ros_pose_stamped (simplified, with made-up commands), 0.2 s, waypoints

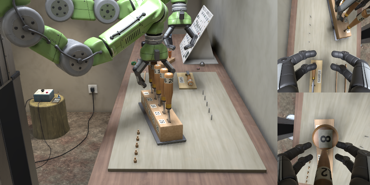R 445 88 131, -1 4 -100, 97 25 0, 60, tips 18 -38 139, 18 38 139, -18 38 139, -18 -38 139. L 546 271 200, 1 -34 -94, -100 -3 0, 35, tips 18 25 131, 18 -25 131, -18 -25 131, -18 26 131. Base. Camera 472 -993 535, -7 92 -38, 100 6 -3
right_pose: {position: {x: 0.4453, y: 0.0876, z: 0.1306}, orientation: {x: -0.613, y: -0.789, z: -0.013, w: 0.019}}
right_gripper: {position: 0.0597}
right_thumb: {thumb_x: 0.0184, thumb_y: -0.0378, thumb_z: 0.1390}
right_index: {index_x: 0.0184, index_y: 0.0379, index_z: 0.1386}
right_middle: {middle_x: -0.0184, middle_y: 0.0381, middle_z: 0.1385}
right_ring: {ring_x: -0.0184, ring_y: -0.0382, ring_z: 0.1387}
left_pose: {position: {x: 0.5459, y: 0.2706, z: 0.2001}, orientation: {x: 0.707, y: -0.686, z: 0.124, w: 0.121}}
left_gripper: {position: 0.0345}
left_thumb: {thumb_x: 0.0184, thumb_y: 0.0254, thumb_z: 0.1307}
left_index: {index_x: 0.0184, index_y: -0.0252, index_z: 0.1310}
left_middle: {middle_x: -0.0184, middle_y: -0.0251, middle_z: 0.1305}
left_ring: {ring_x: -0.0184, ring_y: 0.0256, ring_z: 0.1308}
base: {forward: 0.0000, left: 0.0000, turn_left: 0.000}

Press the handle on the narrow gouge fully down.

right_pose: {position: {x: 0.4456, y: 0.0870, z: 0.1191}, orientation: {x: -0.613, y: -0.790, z: -0.015, w: 0.019}}
right_gripper: {position: 0.0596}
right_index: {index_x: 0.0184, index_y: 0.0378, index_z: 0.1387}
right_middle: {middle_x: -0.0184, middle_y: 0.0380, middle_z: 0.1386}
right_ring: {ring_x: -0.0184, ring_y: -0.0381, ring_z: 0.1388}
left_pose: {position: {x: 0.5458, y: 0.2707, z: 0.2001}, orientation: {x: 0.707, y: -0.686, z: 0.124, w: 0.121}}
left_gripper: {position: 0.0344}
left_thumb: {thumb_x: 0.0184, thumb_y: 0.0247, thumb_z: 0.1309}
left_index: {index_x: 0.0184, index_y: -0.0246, index_z: 0.1303}
left_middle: {middle_x: -0.0184, middle_y: -0.0248, middle_z: 0.1304}
left_ring: {ring_x: -0.0184, ring_y: 0.0252, ring_z: 0.1301}
base: {forward: -0.0001, left: 0.0000, turn_left: 0.000}
